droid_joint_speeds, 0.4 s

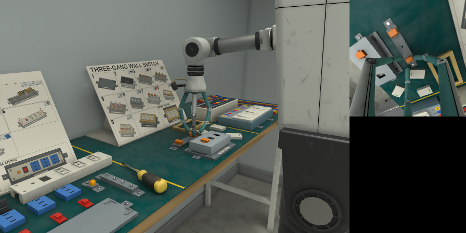R joints 45 70 -53 84 -104 82 -110, 486 -464 36, -1 0 -100, 50 -87 0, 39, tips 0 -26 199, 22 13 199, -22 13 200. Torso joints 397. Base. Camera -28 353 359, 57 -77 -27, -80 -59 1

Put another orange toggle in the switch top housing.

[-0.02, -0.01, -0.01, -0.02, -0.01, -0.03, -0.01, 0.77, 0.000, 0.000, 0.000, 0.000, 0.000, 0.000, 0.000, 0.000, 0.000, 0.000, 0.000, 0.000, 0.000]
